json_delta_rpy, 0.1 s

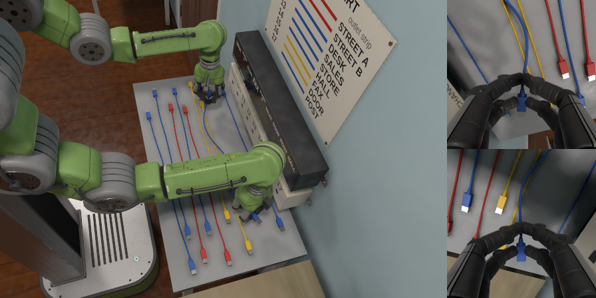R 500 -241 89, 4 0 -100, 93 37 4, 0, tips 18 -5 146, 18 4 147, -18 10 146, -18 -13 146. L 503 178 77, 4 0 -100, -91 41 -4, 0, tips 19 6 146, 18 -3 146, -18 -10 145, -18 13 145. Base. Camera 254 -530 925, 23 49 -84, 95 -29 10

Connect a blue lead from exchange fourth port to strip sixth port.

{"right": {"position": {"x": 0.3, "y": 10.6, "z": 5.8}, "rotation": {"roll": -0.2, "pitch": 0.3, "yaw": 3.7}}, "left": {"position": {"x": -3.6, "y": -3.3, "z": 0.4}, "rotation": {"roll": 0.1, "pitch": 0.2, "yaw": -3.8}}}
